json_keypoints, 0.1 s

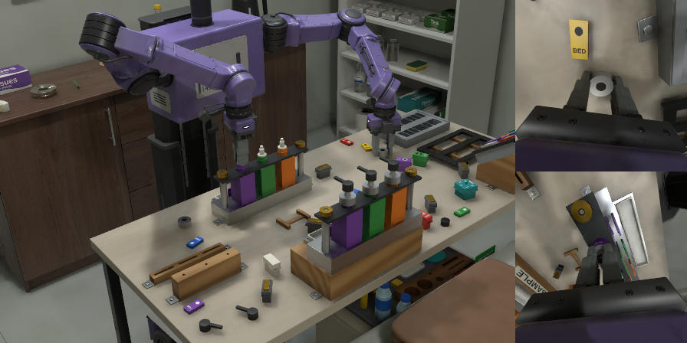R 386 -148 165, 0 0 -100, -95 30 0, 12. L 431 377 14, 0 0 -100, 55 84 0, 34. Base. Camera 1576 -1066 926, -68 56 -47, 65 76 -5
{"right": {"points": [386.1, -147.6, 285.3, 400.8, -152.8, 165.2, 370.7, -143.2, 165.3]}, "left": {"points": [430.6, 376.7, 134.2, 445.7, 399.7, 14.3, 415.8, 354.1, 14.2]}, "base": [0.0, 0.0, 0.000]}

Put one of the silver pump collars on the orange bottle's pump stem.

{"right": {"points": [385.7, -148.3, 285.2, 418.6, -159.3, 165.1, 352.2, -138.2, 165.2]}, "left": {"points": [430.5, 376.6, 134.3, 443.0, 395.5, 14.4, 418.5, 358.3, 14.2]}}
